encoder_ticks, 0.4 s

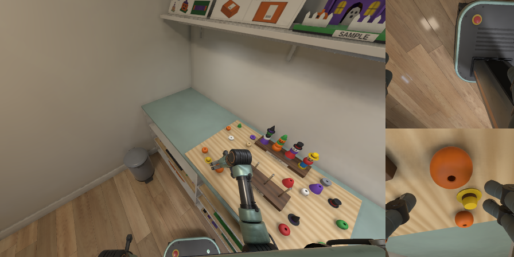R joints 0 -6 109 2 -85 -109, 502 -183 872, 40 13 -91, -30 95 0, 76, tips 0 -47 146, 12 46 147, -12 46 147. L joints -52 4 121 2 -70 92, 125 250 736, 0 0 -100, -1 -100 0, 126, tips 0 75 145, 12 -74 147, -12 -74 147. Torso joints 780. Base. Camera 132 -4 1544, 70 -4 -71, -5 -100 0
2046,1982,3291,2070,1079,811,76,0,-47,146,12,46,147,-12,46,147,1461,2091,3430,2075,1253,3090,126,0,75,145,12,-74,147,-12,-74,147,780,0,0,2048

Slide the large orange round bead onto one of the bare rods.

2025,1981,3267,2071,1124,807,56,0,-35,146,12,34,147,-12,34,147,1461,2091,3430,2075,1253,3090,126,0,75,145,12,-74,147,-12,-74,147,780,0,0,2048
